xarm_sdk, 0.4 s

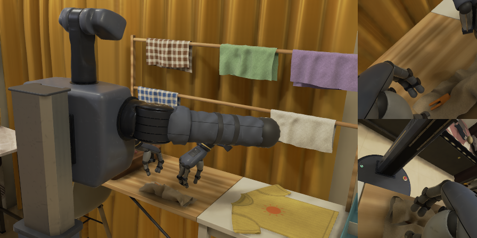R 392 -197 80, 6 8 -100, -88 48 -2, 30, tips 15 24 124, 23 69 125, 6 69 125, -10 40 66, -21 39 59. L 405 -23 80, -2 -12 -99, -93 36 -2, 30, tips 15 -24 125, 23 -69 125, 6 -70 125, -10 -40 66, -22 -39 59. Base. Camera -715 -689 680, 86 43 -28, 46 -89 4
right.set_servo_cartesian([392.0, -196.8, 80.2, -179.1, 5.5, -118.4])
right.set_gripper_position(269)
right.move_thumb(14.7, 23.9, 124.4)
right.move_index(23.5, 69.3, 124.8)
right.move_middle(6.3, 69.3, 125.4)
right.move_ring(-10.4, 40.2, 66.0)
right.move_little(-21.4, 38.9, 59.3)
left.set_servo_cartesian([405.4, -23.3, 80.3, -178.8, -6.9, -111.3])
left.set_gripper_position(264)
left.move_thumb(15.1, -24.3, 124.7)
left.move_index(23.5, -68.8, 124.7)
left.move_middle(6.4, -69.5, 125.4)
left.move_ring(-10.0, -40.3, 66.1)
left.move_little(-21.6, -38.7, 59.2)
base.move(0.0, 0.0, 0.0)

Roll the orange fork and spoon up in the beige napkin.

right.set_servo_cartesian([396.5, -212.7, 82.6, -179.7, 5.0, -126.2])
right.set_gripper_position(267)
right.move_thumb(14.5, 24.4, 124.4)
right.move_index(23.4, 69.5, 124.8)
right.move_middle(6.3, 69.5, 125.5)
right.move_ring(-10.5, 40.2, 66.1)
right.move_little(-21.1, 38.9, 59.3)
left.set_servo_cartesian([409.4, -12.8, 82.9, -179.8, -6.9, -116.3])
left.set_gripper_position(263)
left.move_thumb(15.1, -24.8, 124.8)
left.move_index(23.5, -69.2, 124.6)
left.move_middle(6.5, -69.5, 125.3)
left.move_ring(-10.0, -40.3, 66.2)
left.move_little(-21.0, -38.7, 58.8)
